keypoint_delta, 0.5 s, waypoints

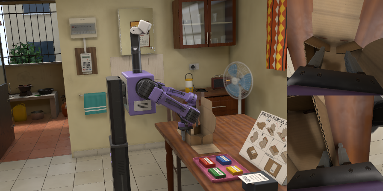R 261 699 2011, 0 100 0, -99 0 -16, 22. L 330 640 2133, 2 100 0, 100 -2 10, 60. Base. Camera 1476, -1 18 98, 100 6 0

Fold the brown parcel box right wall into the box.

R504422471501501500501501500 L506515505499502499490499497 B500500500
